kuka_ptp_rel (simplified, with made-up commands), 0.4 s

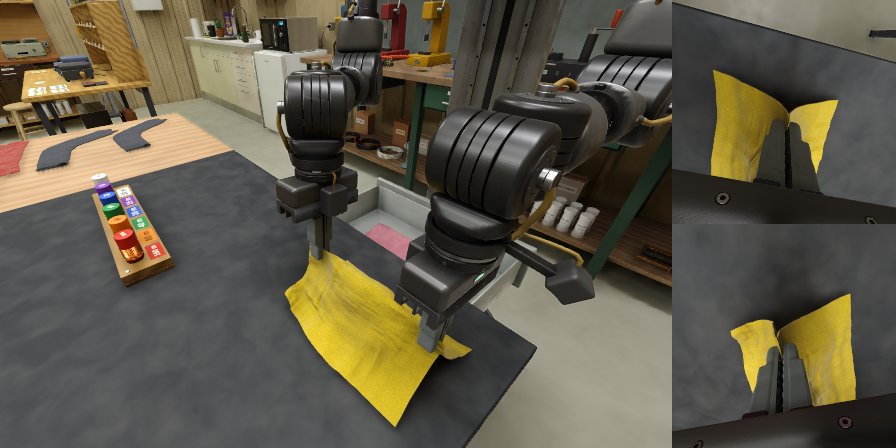R joints 13 -6 -17 86 -20 -94 -37, 485 -87 885, 10 4 -99, -96 26 -9, 2. L joints 19 -6 -18 76 6 -92 -92, 536 112 883, 8 -3 -100, 96 -26 9, 2. Torso joints 945. Base. Camera 768 151 1189, -66 -48 -57, -57 82 -2

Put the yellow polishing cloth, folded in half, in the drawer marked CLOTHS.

R: PTP_REL {A1 -11.57, A2 0.74, A3 2.02, A4 21.71, A5 2.03, A6 -1.93, A7 -5.41}
R: GRIP(0.0)
L: PTP_REL {A1 -8.52, A2 3.03, A3 -6.31, A4 20.67, A5 0.88, A6 -3.83, A7 4.83}
L: GRIP(0.0)
